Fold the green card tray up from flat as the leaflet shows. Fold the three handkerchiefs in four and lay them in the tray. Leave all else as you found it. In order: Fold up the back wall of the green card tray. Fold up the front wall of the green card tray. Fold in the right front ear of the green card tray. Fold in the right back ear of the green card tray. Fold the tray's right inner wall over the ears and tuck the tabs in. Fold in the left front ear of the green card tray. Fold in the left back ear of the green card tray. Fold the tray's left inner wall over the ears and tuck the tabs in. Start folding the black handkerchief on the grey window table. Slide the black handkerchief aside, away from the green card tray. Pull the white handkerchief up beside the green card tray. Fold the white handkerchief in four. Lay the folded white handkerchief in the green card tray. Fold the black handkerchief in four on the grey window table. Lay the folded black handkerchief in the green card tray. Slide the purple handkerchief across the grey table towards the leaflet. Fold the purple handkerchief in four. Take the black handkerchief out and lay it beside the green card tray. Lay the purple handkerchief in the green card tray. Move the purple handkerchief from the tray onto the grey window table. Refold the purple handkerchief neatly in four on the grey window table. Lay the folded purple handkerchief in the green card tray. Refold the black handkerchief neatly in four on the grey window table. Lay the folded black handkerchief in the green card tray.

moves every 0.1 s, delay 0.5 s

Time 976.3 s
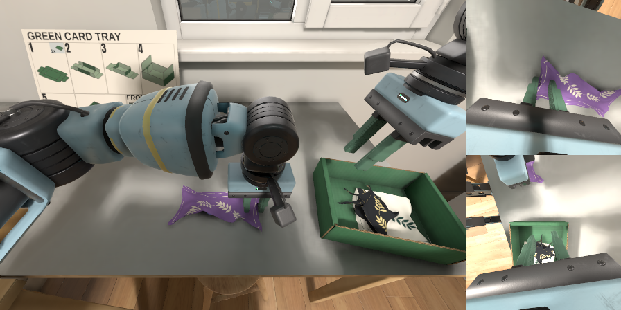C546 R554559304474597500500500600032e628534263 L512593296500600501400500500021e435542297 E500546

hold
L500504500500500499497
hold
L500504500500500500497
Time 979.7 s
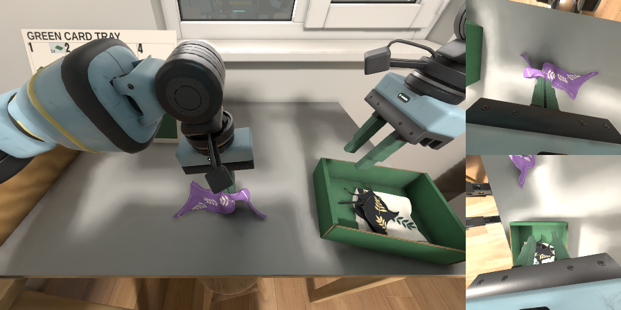C546 R554559304474597500500500600032e628534263 L498576299518598501402518504002e414540293 E500546

L506503500500500502500
L509505499500499503500
L511506499500499503500e514495503
L512506500500499504500
L512506499500499504500
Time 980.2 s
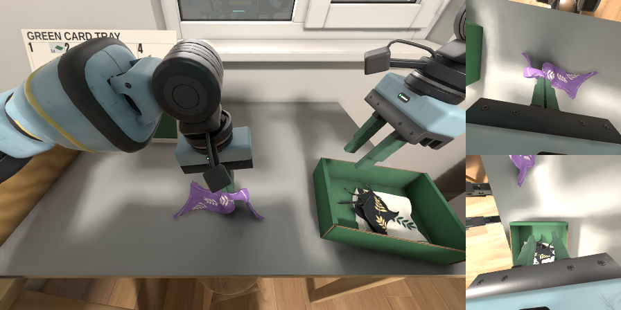C546 R554559304474597500500500600032e628534263 L498576299517598501402517504002e414540293 E500546

L512507499500498504500
L511508499500498504500
L510509499500499504500
L510510499500500503500
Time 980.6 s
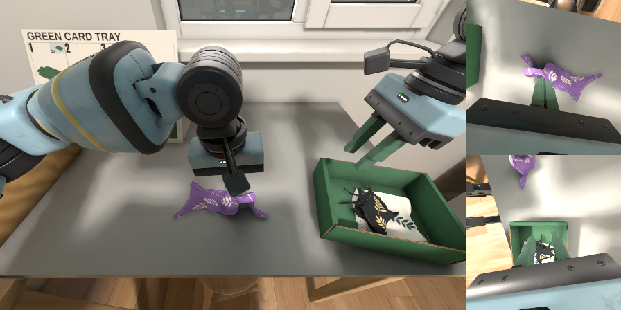C546 R554559304474597500500500600032e628534263 L502579299513599501401513503002e418539295 E500546

L510510499500500503500
L509510499500500503500
L507508499500500503500
L505506499
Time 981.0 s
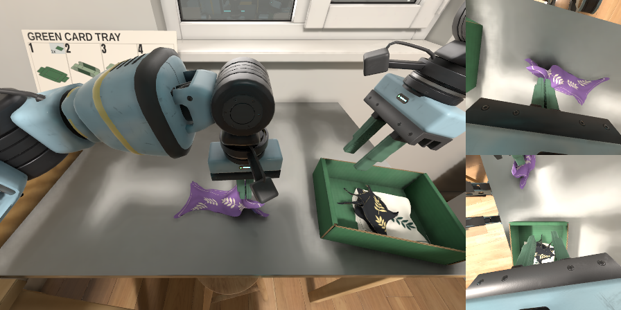C546 R554560304475597500500500600032e628534263 L507582298506600501400506500002e426538296 E500546

hold
L501501500
hold
L500500500
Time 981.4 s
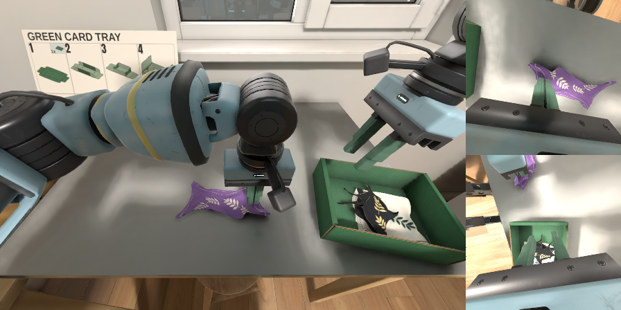C546 R554559304474597500500500600032e628534263 L511586298501600500400501500002e433539296 E500546

hold
L500502500
L500503499
L501505499
L501507499
L500508498500500501500
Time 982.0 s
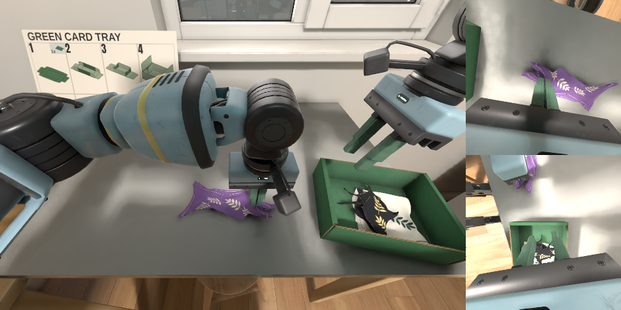C546 R554559304474597500500500600032e628534263 L513587298501600501400501500002e435540296 E500546

L500508498
L500506499
L500504499
L500502500
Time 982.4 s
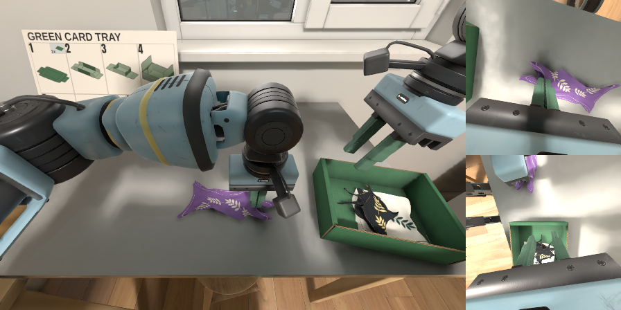C546 R554559304474597500500500600032e628534263 L513589297501600501400501500002e435541296 E500546

L500501500
hold
hold
L500500500500500500510
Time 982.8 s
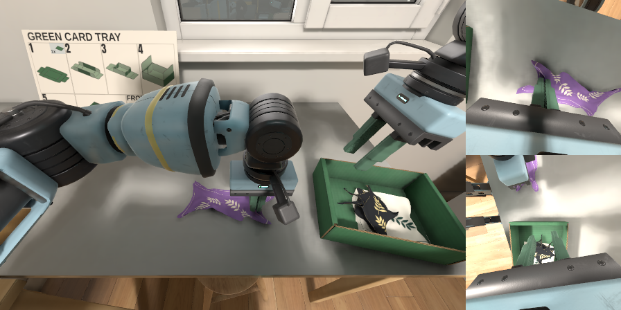C546 R554559304474597500500500600032e628534263 L513592297500600501400500500002e436542296 E500546

L500500500500500500507
L500500500500500500507
hold
hold
hold
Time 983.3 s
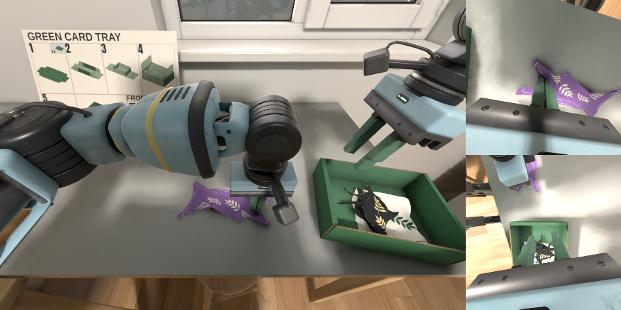C546 R554559304474597500500500600032e628534263 L513592297500600501400500500004e436543296 E500546

L500500500500500500508
hold
L500499500500500500504
L499495500
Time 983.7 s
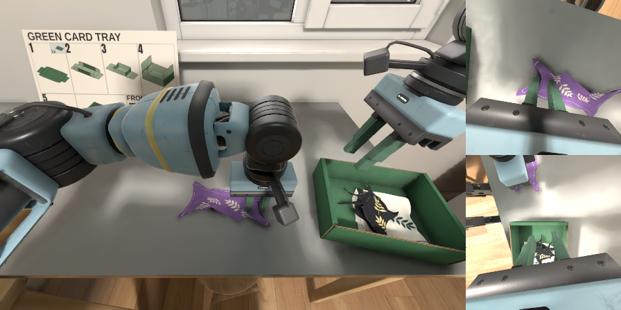C546 R554559304474597500500500600032e628534263 L513592297500600501400500500018e436543296 E500546

L499490500
L498484500
L497479500
L492474500e491483499
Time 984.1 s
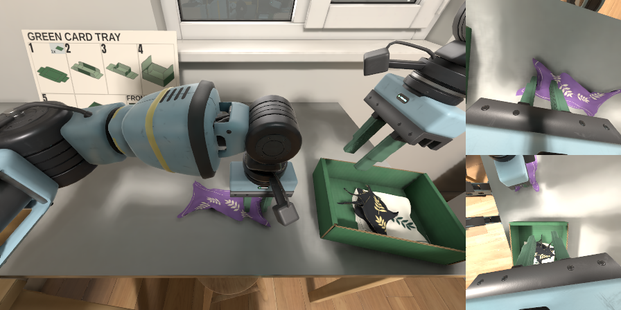C546 R554559304474597500500500600032e628534263 L513592297500600500400500500030e436543296 E500546

L486473500
L483479499
L484486499
L490493500
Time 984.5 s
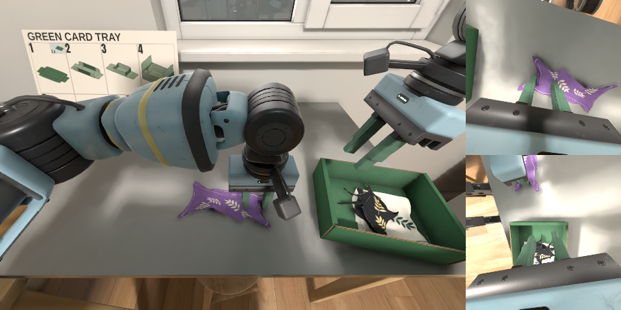C546 R554559304474597500500500600032e628534263 L512588297500600501400500500030e435541296 E500546

hold
hold
hold
R500500502500498500500 L500500499500496500500
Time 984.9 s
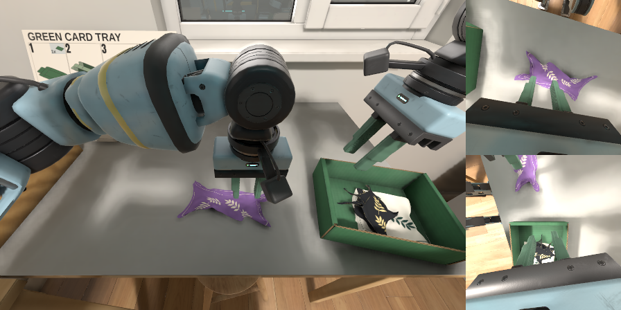C546 R554560304474597500500500600032e628534263 L506577297500600501400500500030e431535296 E500546

R500500503500496499500 L500499498500492499500
R500500505500493499500 L500498497501487499500
R499500506501490499500 L500498496501483500500
R499500507501489499500 L501498495501481500500
R500500507501490498500 L501498494501481500500
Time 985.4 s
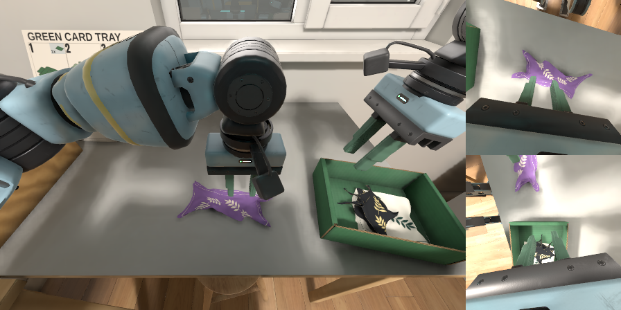C546 R554560304474597500500500600032e628534263 L504576297500600501400500500030e428534296 E500546

R500500507501490498500 L500498495501481499500
R500500507501490499503 L500498495501481499500e499492499
R500500507501490499500 L500498495501482500500e499491499
R500500507501490499500 L500498495501482500497e500494499
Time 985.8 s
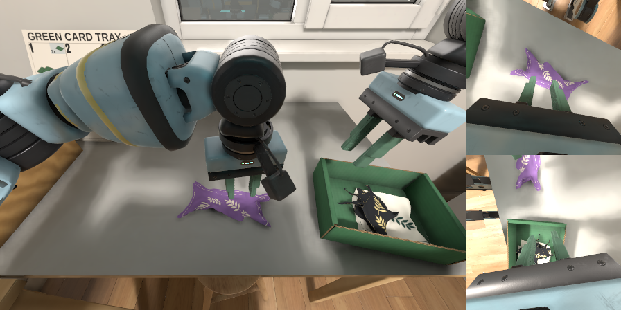C546 R555560305475597498492500600032e626534265 L504575296501600502401501486030e428533296 E500546

R500500507501490498500 L500498496501481500497e500498500
R500501506501489498500 L500499495501481499500e500498500
R499501506501489498500 L500499495501481499500e501495499
R498499506501490499500 L500497496501481499500e501495499
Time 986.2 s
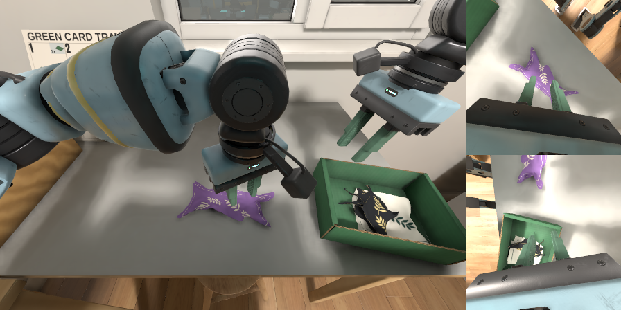C546 R554559308478597496476499597032e624534268 L505575293501600503409502458030e428531295 E500546

R497502504501490499500 L501500496501482499500e500498500
R496504504500490499500e494502506 L501502497501482499500e501499500
R494501503500490499500e494498505 L502500497501481499500
R493502502500489499500e494499505 L502500496501481498500
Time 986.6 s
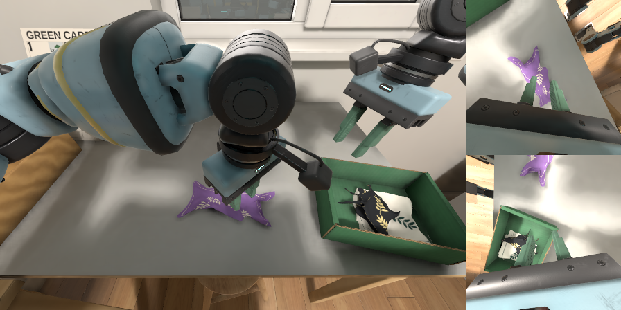C546 R554559311481598494460498591035e621534271 L505573291500600505427503432027e428528295 E500546

R493505502500489499500e495497504 L502501497501481498500
R493504502500490500500e495492503 L501501498501481499500
R493503502500490500500e494494504 L502501497501481499500
R494503502500490499500 L502500497502481498500
